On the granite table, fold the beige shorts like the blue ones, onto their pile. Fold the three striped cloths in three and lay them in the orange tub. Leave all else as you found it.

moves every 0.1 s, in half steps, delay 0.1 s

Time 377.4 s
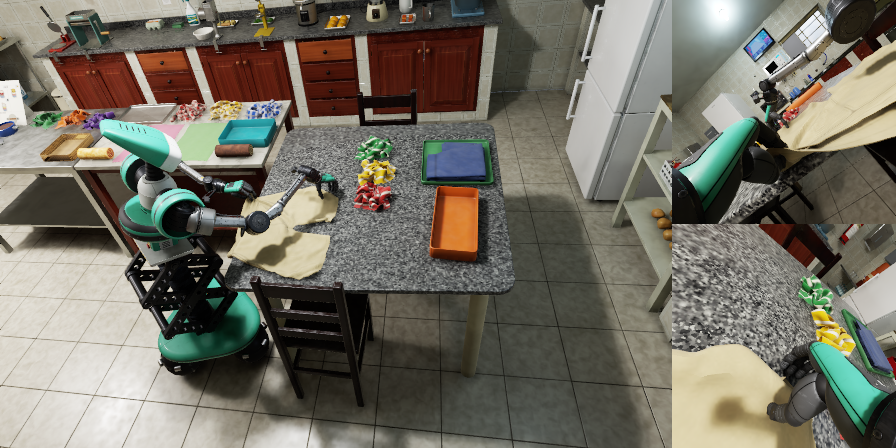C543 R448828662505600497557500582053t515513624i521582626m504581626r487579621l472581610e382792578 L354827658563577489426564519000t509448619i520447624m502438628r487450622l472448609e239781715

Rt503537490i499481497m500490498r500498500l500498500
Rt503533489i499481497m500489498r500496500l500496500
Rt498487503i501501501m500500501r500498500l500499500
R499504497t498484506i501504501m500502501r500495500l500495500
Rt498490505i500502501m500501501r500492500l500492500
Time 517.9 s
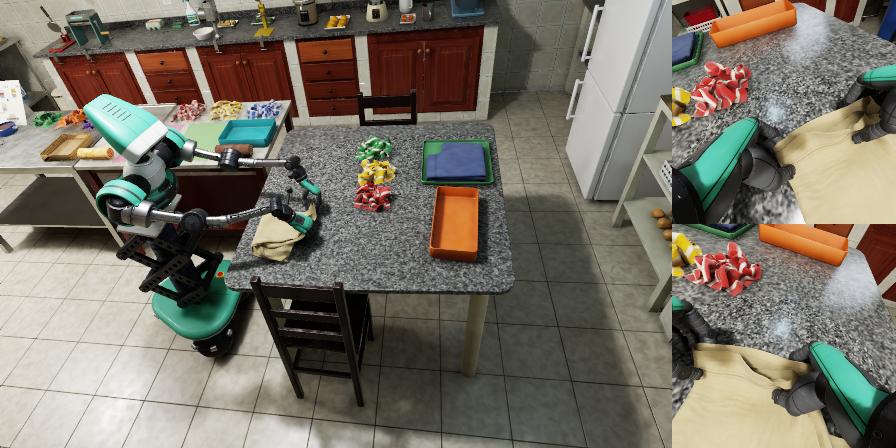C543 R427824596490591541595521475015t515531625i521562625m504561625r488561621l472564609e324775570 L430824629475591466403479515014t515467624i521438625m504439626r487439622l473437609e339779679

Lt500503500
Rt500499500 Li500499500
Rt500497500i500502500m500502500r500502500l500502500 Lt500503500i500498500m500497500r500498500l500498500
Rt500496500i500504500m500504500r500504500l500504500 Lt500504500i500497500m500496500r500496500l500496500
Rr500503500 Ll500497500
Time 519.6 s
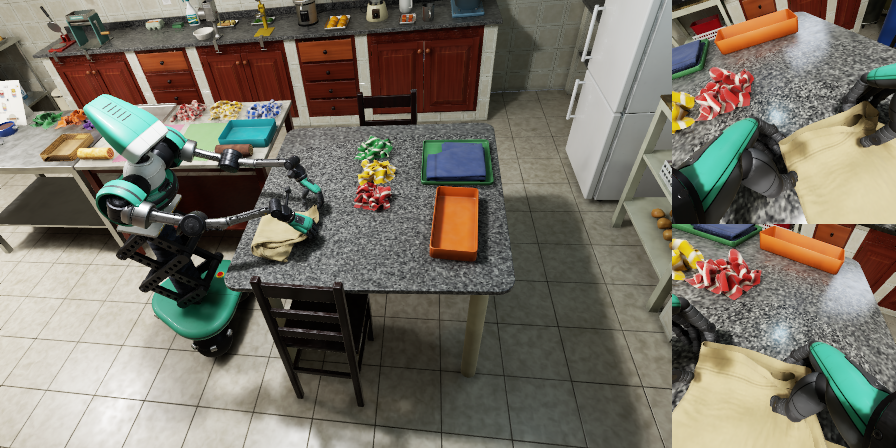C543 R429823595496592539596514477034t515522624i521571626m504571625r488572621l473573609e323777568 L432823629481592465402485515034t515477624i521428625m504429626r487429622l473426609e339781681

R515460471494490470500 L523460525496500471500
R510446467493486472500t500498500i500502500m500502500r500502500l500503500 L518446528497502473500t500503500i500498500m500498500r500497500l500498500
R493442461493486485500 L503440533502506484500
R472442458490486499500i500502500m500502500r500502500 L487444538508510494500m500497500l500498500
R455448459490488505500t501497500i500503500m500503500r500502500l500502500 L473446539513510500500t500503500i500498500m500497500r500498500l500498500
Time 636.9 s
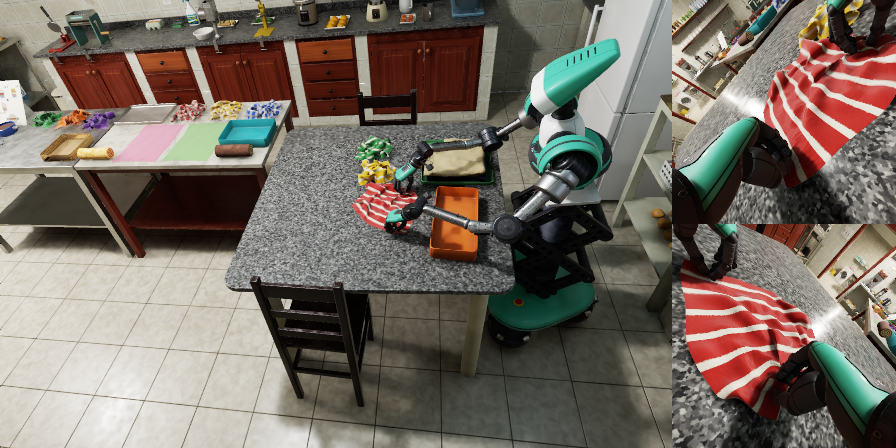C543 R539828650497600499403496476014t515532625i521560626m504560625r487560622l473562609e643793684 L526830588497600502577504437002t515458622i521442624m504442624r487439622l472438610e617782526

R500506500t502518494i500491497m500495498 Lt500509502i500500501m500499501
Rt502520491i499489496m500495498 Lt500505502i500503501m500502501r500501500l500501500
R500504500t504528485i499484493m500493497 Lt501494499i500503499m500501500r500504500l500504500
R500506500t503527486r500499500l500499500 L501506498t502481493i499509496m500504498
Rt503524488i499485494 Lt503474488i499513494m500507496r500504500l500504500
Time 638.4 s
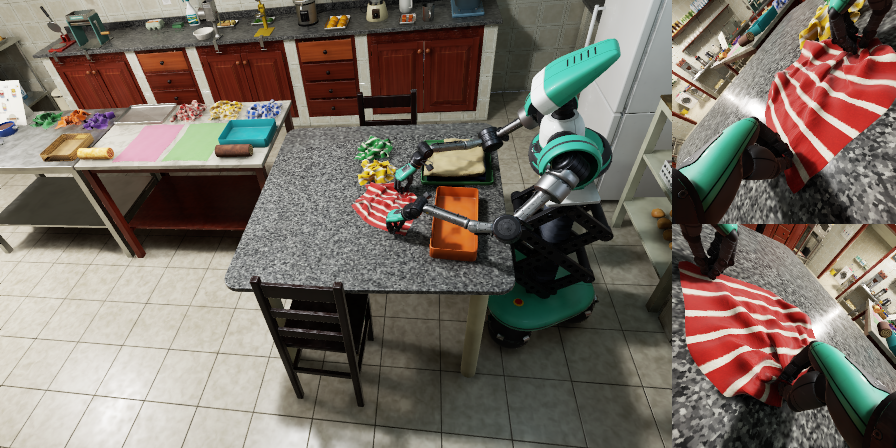C543 R539828650496600499403496476000t512544621i516557625m504556624r487551622l473554609e643793684 L526830588497600502577504437000t515455625i521446626m503448626r487453622l472451610e617782526

R499506502 Lt502484493i499512495m501505497
L500506500t504469486i498519492m501508495
L500506500t506461478i497523489m501511494
Lm501510494
Li498524488
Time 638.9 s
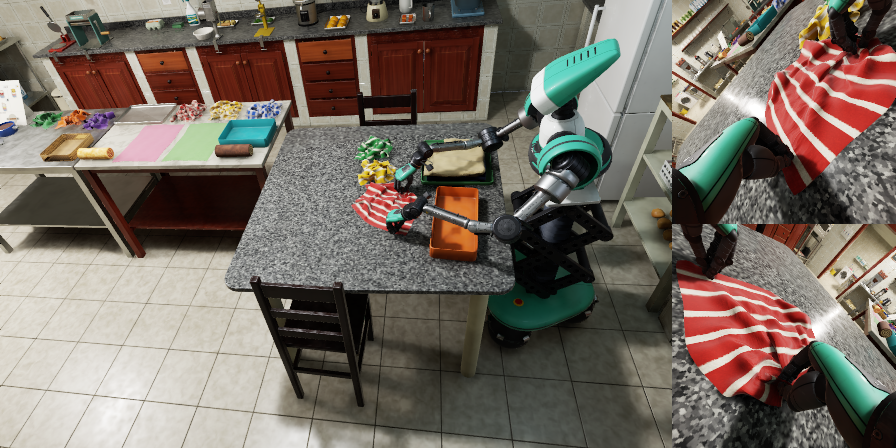C543 R539828650497600499403496476000t512544621i517557625m504556624r487551622l473554609e643793684 L526830588497600502577504437000t513451623i521448626m503451625r487453622l472451610e617782526

Rl500499500 Lt507467480
Lm503509495
hold
Lm502510495
hold
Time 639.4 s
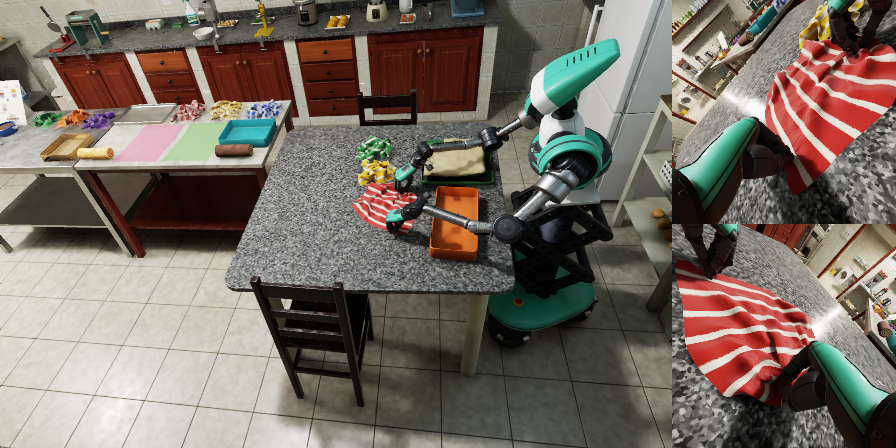C543 R539828650497600499403496476000t512544621i517557625m504556624r487551622l473553609e643793684 L526830588497600502577504437000t514449623i522449626m505450625r487453622l472451610e617782526

Lm500511494
hold
Lm503510495
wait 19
L501498498
L501494498500498500500t507470482i498521490m503509495
L500494500500492500500t506479489i498515493m503506496r500498500l500498500
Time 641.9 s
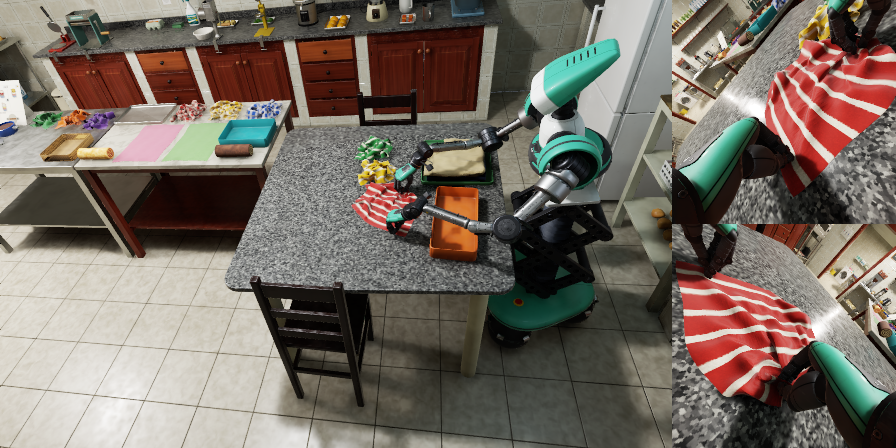C543 R539828650497600499403496476000t512544621i517557625m504556624r487551622l473553609e643793684 L527830588497600502577504437000t512448622i521450626m502451625r487453622l472451610e617782526

L499496502502488501500t504496497i499506497m502502498r500497500l500496500
Lt501514502i499495500m501492501r501494499l500491500
L499500502t500518502i498491500m500491500r500489500l500490500
L499500502t500517502i500490501m500491501r500490500l500492500
Li501494500m499492501l500495500
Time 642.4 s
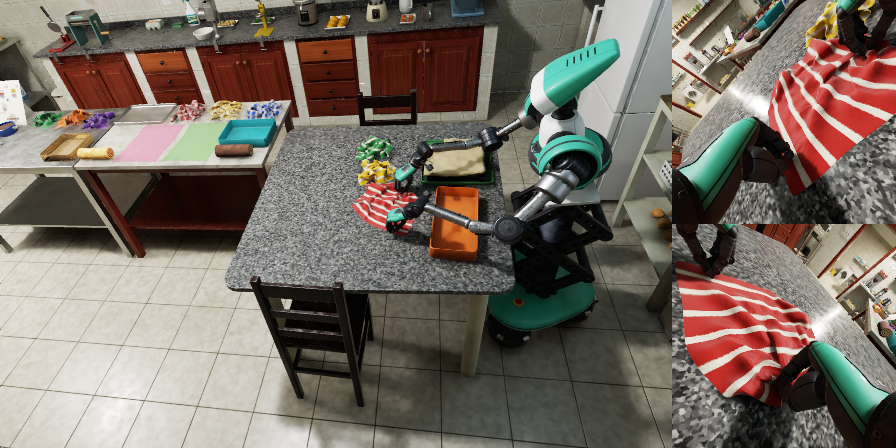C543 R539828650497600499403496476000t512544621i517557625m504556624r487551622l473553609e643793684 L527829588496600503581505441000t514457623i522444625m504445625r488444621l473441610e617783526

Li499497500
Lt501503500m500498500r500498500l500497500
L499500502t501503501i498498500m501497500r500497500l500497500
hold
hold
Lt500502500i500498500m500498500r500498500l500498500
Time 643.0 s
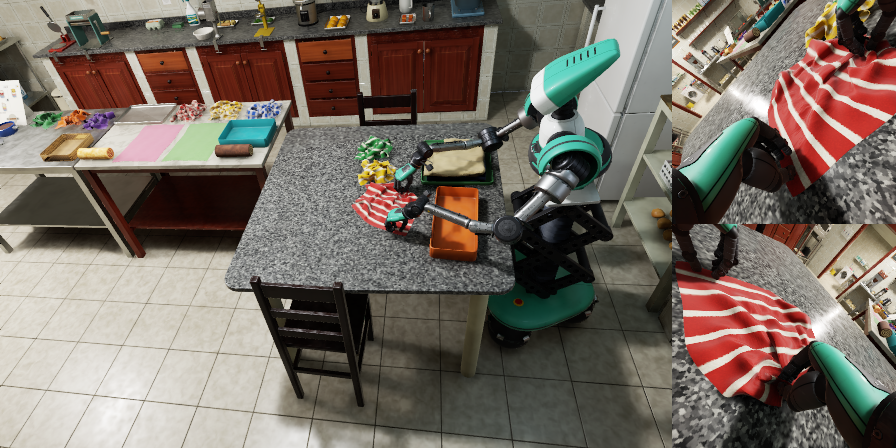C543 R539828650497600499403496476000t512544621i517557625m504556624r487551622l473553609e643793684 L527829588496600503581505441015t515469625i521438626m504438625r488438622l473436610e617783526

Lt500503500i500497500m500497500r500497500l500497500
L499500502
hold
Lt500502500i500498500m500499500r500498500l500498500
Lt500503500i500497500m500497500r500497500l500497500
hold
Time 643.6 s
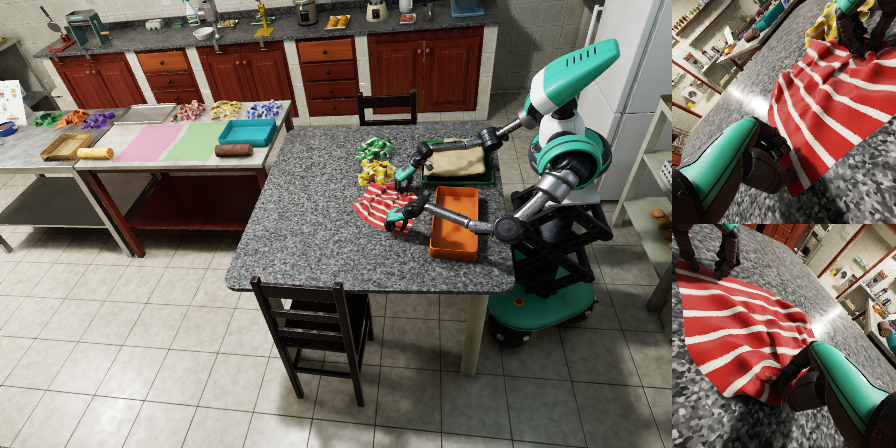C543 R539828650497600499403496476000t512544621i517557625m504556624r487551622l473553609e643793684 L527829588496600503581505441023t515472625i521434626m504434625r487434622l473432610e617783526

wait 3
L499500502t500502500i500498500m500499500r500498500l500498500
L501500503t500503500i500497500m500497500r500497500l500497500
hold
hold
Lt501502500i500499500m500499500r500499500l499499500
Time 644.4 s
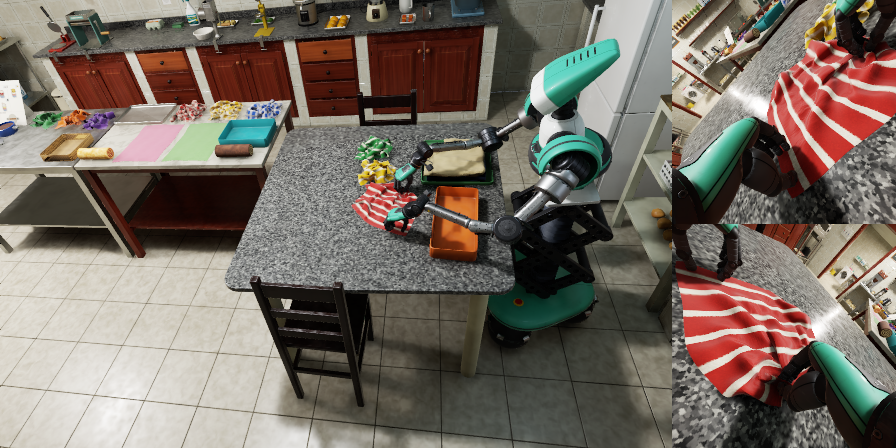C543 R539828650497600499403496476000t512544621i517557625m504556624r487551622l473553609e643793684 L527829589496600503581505441033t514477625i521429626m504429625r487429622l473427610e617783526

Lt501503500i500497500m500498500r500497500l499497500
L499502502m500498500
Lm500498500
Lt500501500
hold
Lt500502500i500498500m500498500r500498500l500498500
Lt500503500i500497500m500497500r500497500l500497500
L499500502
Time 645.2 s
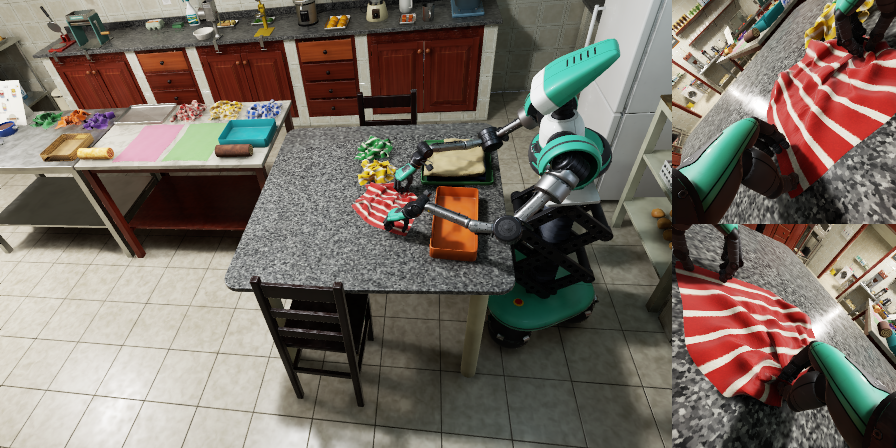C543 R539828650497600499403496476000t512544621i517557625m504556624r487551622l473553609e643793684 L527829589496600503581505441039t515480625i521426626m504426625r487425622l472424610e617783526

Lr500499500
hold
L500500500
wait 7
L497502501
L497502501499500502500
L499504502
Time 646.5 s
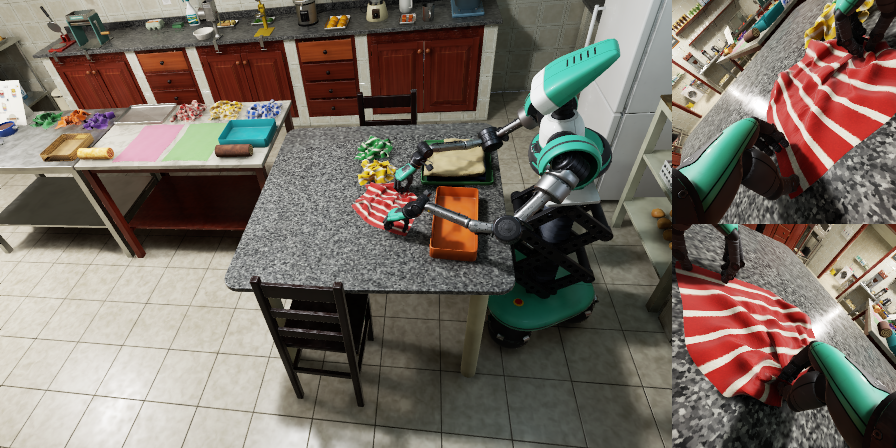C543 R539828650497600499403496476000t512544621i517557625m504556624r487551622l473553609e643793684 L527830589496600503581505441044t515483625i521424626m504423625r487423622l472421610e617783526

L500506500
L500508500
L499510502
hold
L498510499
hold
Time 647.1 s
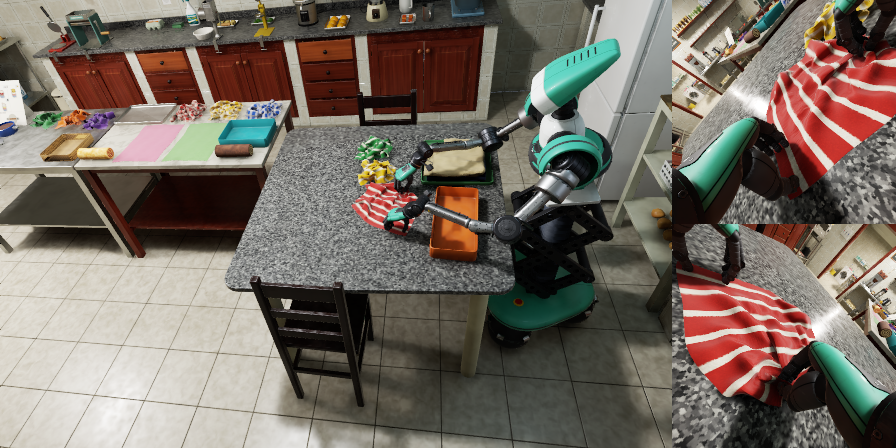C543 R539828650496600499403496476000t512544621i517557625m504556624r487551622l473553609e643793684 L527830589496600502581505441045t515483624i521424626m504423625r487423622l472421610e617783527

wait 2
L500510500502500501500
hold
Lt501499500
hold
L500510500499500497500
L498510499496500494500
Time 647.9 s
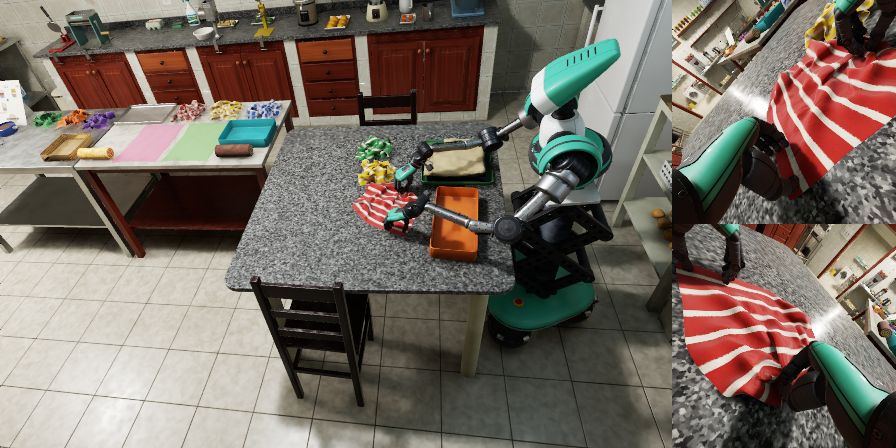C543 R539828650496600499403496476000t512544621i517557625m504556624r487551622l473553609e643793684 L527830589496600503581505441045t515483624i521424626m504423625r487423622l472421610e617783526

L497510501496500492500t501499500
L499510502498500495500t501499500
hold
L500508500
Lt501497500i500502500m500501500r500504500l500503500
Lt501488498i500507499m500503499r500506500l500506500
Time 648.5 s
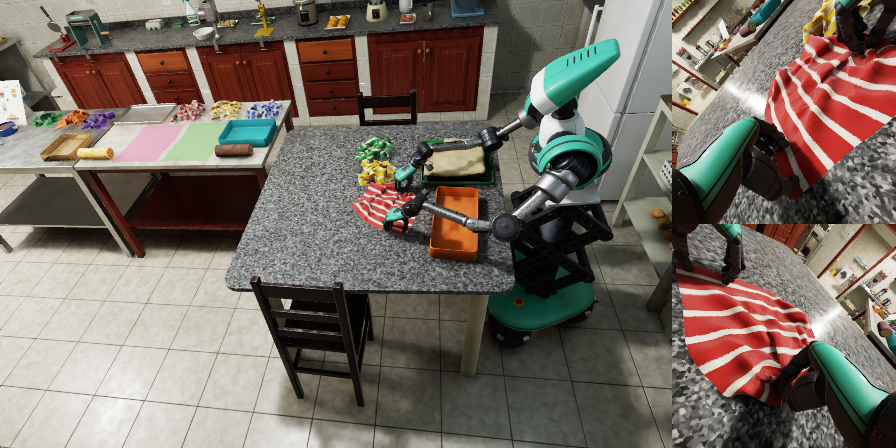C543 R539828650496600499403496476000t512544621i517557625m504556624r487551622l473553609e643793684 L527830589499600500581501441044t515483624i521423626m504423625r487423622l472421610e616782528

Lt502477495i500513498m500506499
Lt503465489i499519495m500510498r500504500l500505500
L502508501502500501500t503469488i499518495m500511498r500504500l500504500
Lt501483494m500509499r500506500l500506500
L500506500t500497500i500507499r500507500l500507500
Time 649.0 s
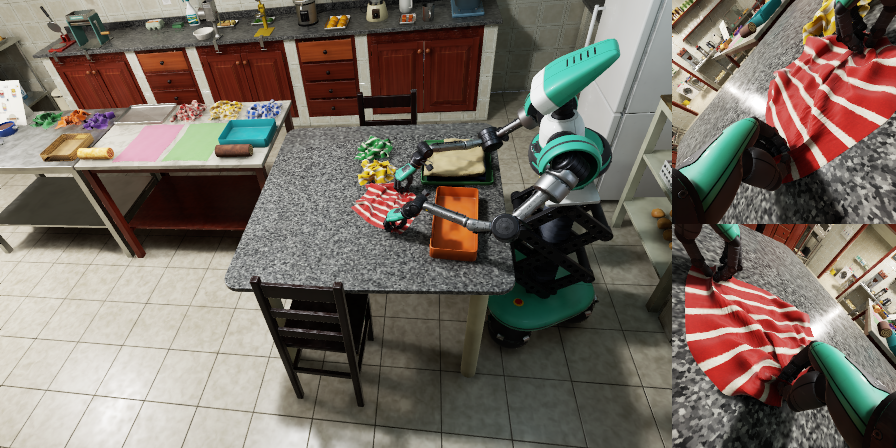C543 R539828650497600499403496476000t512544621i517557625m504556624r487551622l473553609e643793684 L527831589499600501581502441000t517453617i520440622m504435623r487431622l472429610e616783528

L500508500500500500500t499503503i500504500m500502501r500507500l500506500
L500508500499500502500t499505503m500501501r500504500
Lt499509504i500500501m500499501r500501500l500500499
L501510498500500500500t499512504i501497501m500498501r500498500l500498500
L501510498502500501500t499513504i501494502m500498502r500497500l500497500
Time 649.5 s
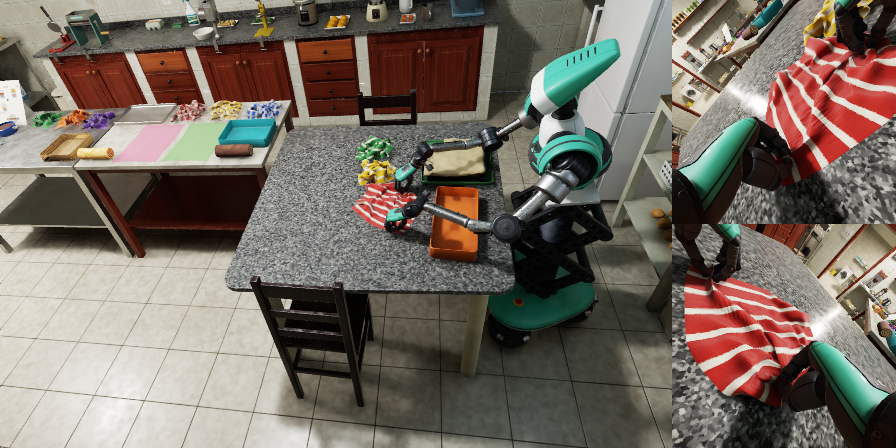C543 R539828650496600499403496476000t512544621i517557625m504556624r487551622l473553609e643793684 L526831590497600502581503441005t516459621i520441623m504438623r487438622l472436609e616783528

Lt499509503m500497502r501500500l500501500
Lt500500501i500500501m500499501r500504500l500504500
L503512499500500500500t501489497i499508498m500502499
Lt503476490i499515495m500506498l500503500
L501510498502500501500t504471485i499518493m500509497r500502500l500502500
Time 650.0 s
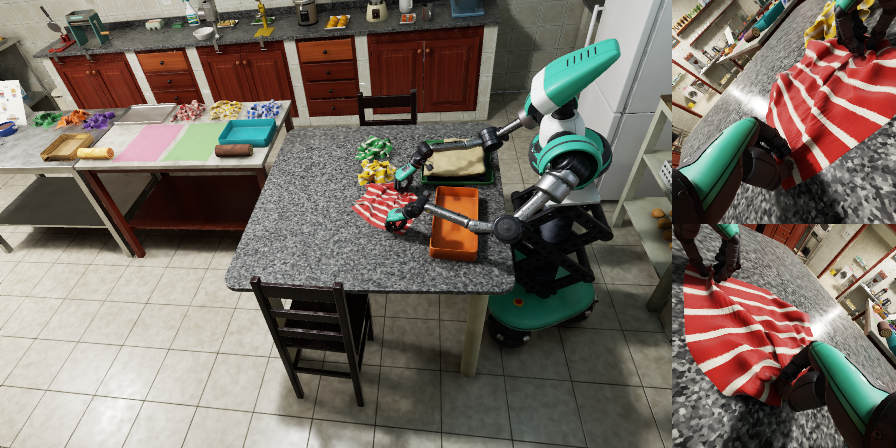C543 R539828650496600499403496476000t512544621i517557625m504556624r487551622l473553609e643793684 L527831590496600503581505441003t516457621i520441624m504438624r487440622l472438609e617783527

L501508498502500501500m500508497r500502500l500502500
Ll500502500
L501510498499500502500t504475486i500516494m501508498r500502500l500502500
L501510498501500503500i500517493m501508497l500502500
Lt504475486r500502500l500502500
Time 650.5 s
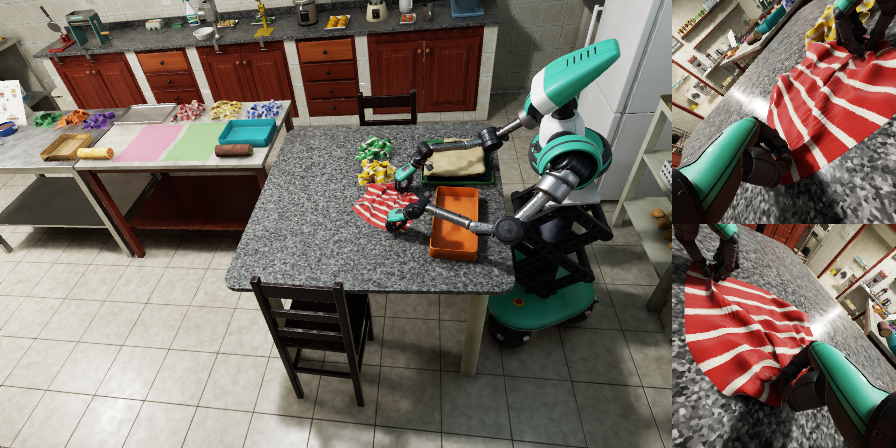C543 R539828650496600499403496476000t512544621i517557625m504556624r487551622l473553609e643793684 L527831590494600505581508441000t516455621i521442624m504440624r487443622l472441609e618784526

L501510498500500500500t503474485i499518493m500509497l500502500
hold
Lr500501500
Lt503473485m500509497r500501500l500501500
L501512498i499518492m500510496
Lr500501500
Li499519492
R500502500 L501508498
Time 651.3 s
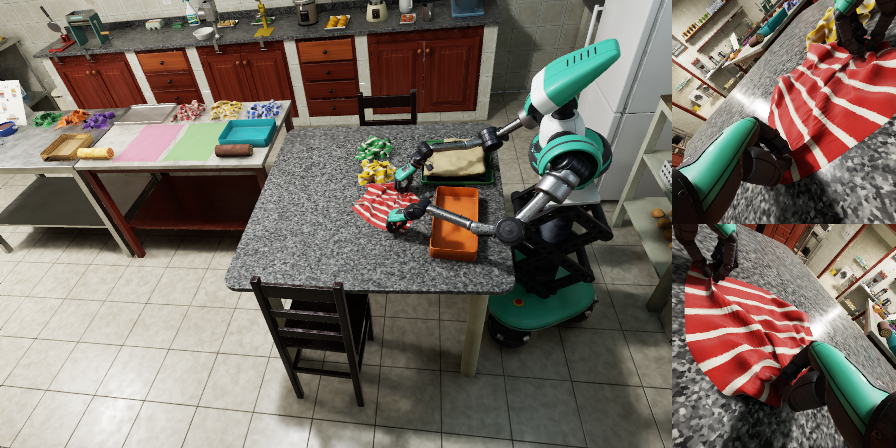C543 R539828650496600499403496476000t512544621i517557625m504556624r487551622l473553609e643793684 L527831589492600506581510442000t517455621i522443624m504441624r487445622l472443609e619784525

R497494501500502500500 L499496496499498497500t503473484l500501500
R496480501499506502500m500490496 L498482493497494497500r500501500
R494460498499510504500 L496460488497492497500t501473484
R496448494499510504500t507529484 L495444485499492497500m501506498l500501500
R496446492499510502500i503479491e486480510 L494442481501492498500r500501500
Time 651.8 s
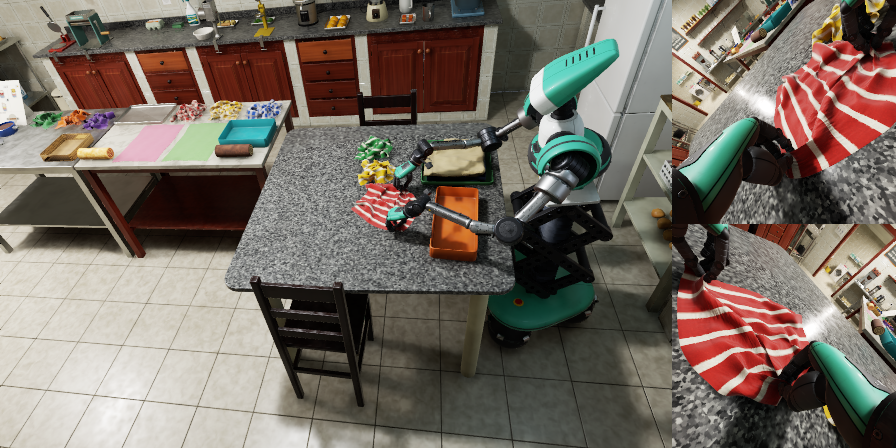C543 R538823650495600499402495481000t512544621i517557625m503556625r487551622l473553609e643793684 L526826587494600504583507445000t519453621i526443625m504445623r487446622l473444609e618783525

R497450490500508500500e482474515 L493444478500490500500
R496450488501508503500r500499500 L494446476500490500500i493519492
R495452485499508502500m501489495l500499500 L494448476500492500500
R493450483499508502500i501478490e480476501 L494446475500492500500i495520491
R494448481499508502500t507529483e476468506 L494444476500492500500i500523491l500501500
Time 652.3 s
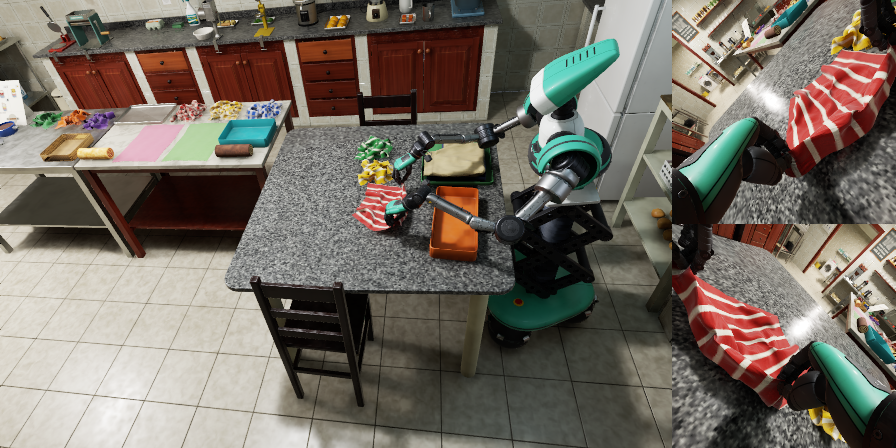C543 R537810647493600499401493488000t513545621i519557625m503556625r487551622l473553609e639788685 L524811582494600504587507452000t517452620i519440626m504446623r487447622l473445609e617778521

R495450483501508503500 L495446477500492500500
R497450484499508502500r500499500 L495446479499492502500i502524490
R497448484499508502500 L496446482501494503500t503474485m501506498r500501500
R499444485 L496444482501494503500
R500444487501504503500 L498444482
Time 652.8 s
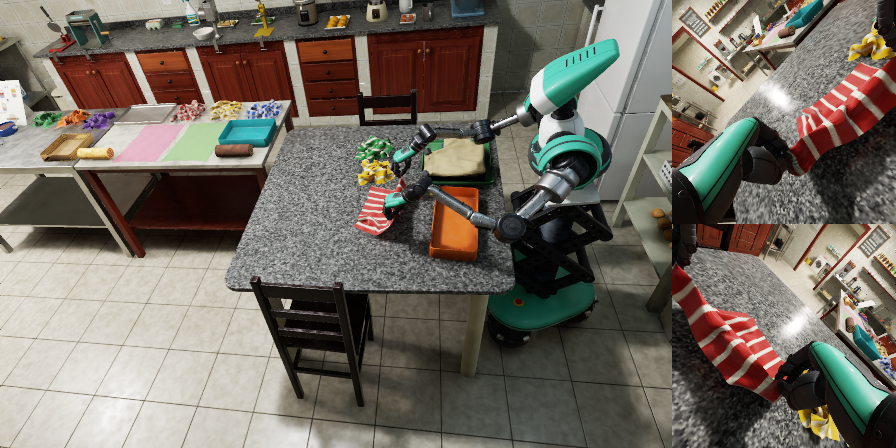C543 R536797643491600499400491495000t514546621i522556625m503555625r487550622l473552609e634782684 L523797576492600504590508458000t519451621i520440626m504448623r487448622l473446609e615774519

R500444487501504503500 L500442483500496500500t501473484i500525489m501505497r500501500l500501500
R500444487499506502500e480464501 L501442485501496503500
R500444487e480458508 L501442485501496503500
R501444490501504503500e482462502 L503442486501496503500
R504444489501504503500 L503442484500496500500
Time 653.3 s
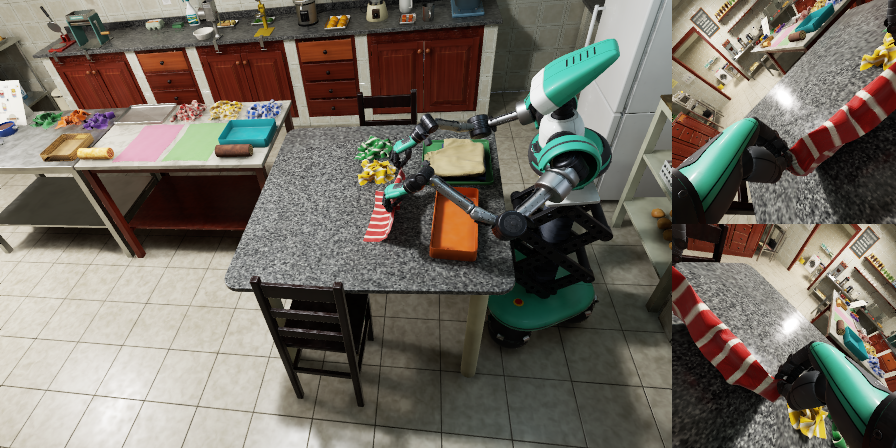C543 R536782639490599499401490499000t514546621i522556625m503555625r487549621l473552609e629774683 L522783572491599504592510461000t519451621i519440626m504448623r487449622l473447609e614769517

R505442487499504502500 L503442484499496502500
R504442489499504502500 L503444484501496503500
R504442489499504502500 L505444487501496503500
R506440489501504503500 L506442489501496503500
R508442490502504501500e485456499 L508442490500496500500
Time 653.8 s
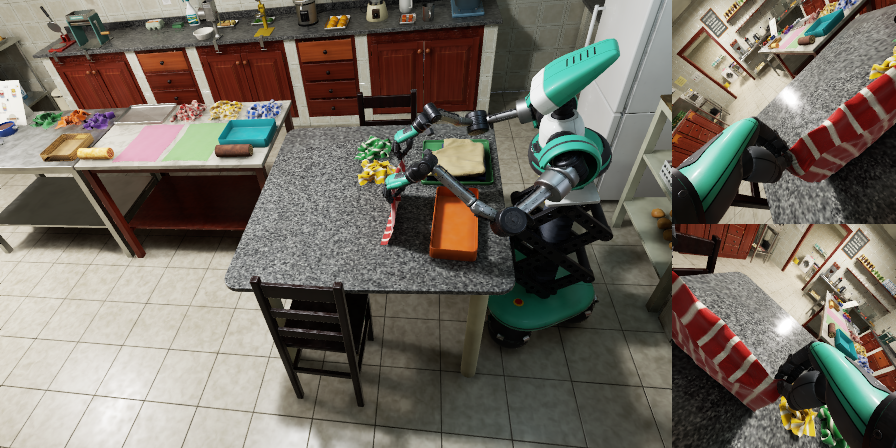C543 R537768636488599500401488503000t514546621i522556625m503555625r487549621l473552609e625767681 L523768568489599504593512465000t519451621i519440626m504448623r487449622l473447609e612764517

R508446490501504503500e487452508 L507448492500496500500
R505456493499504502500e492460510 L506458494
R504472495e494474504 L504472495501498503500
R501486498
hold
